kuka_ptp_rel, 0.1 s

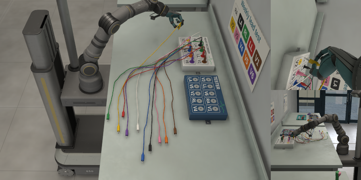R joints -12 25 37 79 -77 59 23, 569 225 965, 46 -62 -63, 83 55 6, 1, tips 15 29 90, 17 49 92, 5 37 53. Torso joints 357. Base. Camera 332 -1189 1917, -1 69 -72, 100 1 -1

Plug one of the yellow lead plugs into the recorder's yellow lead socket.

PTP_REL {A1 0.24, A2 1.07, A3 -1.01, A4 0.12, A5 -2.17, A6 -1.41, A7 -0.30}
GRIP(0.0)
